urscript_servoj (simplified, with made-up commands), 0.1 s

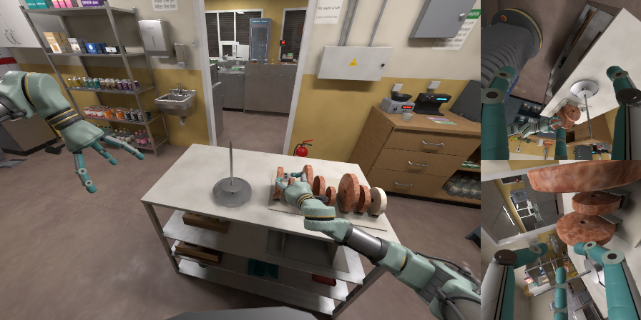R joints 38 44 -53 119 15 -74 -51, 620 -216 187, 95 5 -30, -25 67 -70, 45, tips 0 -31 146, 27 15 147, -26 15 147. L joints 109 53 -98 70 -99 115 21, 545 351 332, -1 -38 -93, 76 60 -25, 142, tips 0 82 147, 71 -41 147, -71 -41 147. Torso joints 436. Base. Camera 114 -3 649, 82 -4 -57, -5 -100 0
right: servoj([0.6707, 0.7650, -0.9248, 2.0749, 0.2647, -1.2948, -0.8843])
right: rq_move(174)
right: set_thumb([0.000, -0.031, 0.146])
right: set_index([0.027, 0.015, 0.147])
right: set_middle([-0.026, 0.015, 0.147])
left: servoj([1.9085, 0.9222, -1.7164, 1.2191, -1.7213, 2.0105, 0.3741])
left: rq_move(0)
left: set_thumb([0.000, 0.082, 0.147])
left: set_index([0.071, -0.041, 0.147])
left: set_middle([-0.071, -0.041, 0.147])
set_torso([0.436])
set_base([0.000, 0.000, 0.0000])

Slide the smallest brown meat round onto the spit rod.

right: servoj([0.5656, 0.7774, -0.8091, 2.1175, 0.2971, -1.4091, -0.7014])
right: set_index([0.026, 0.016, 0.147])
right: set_middle([-0.026, 0.016, 0.147])
set_base([0.000, 0.000, 0.0001])
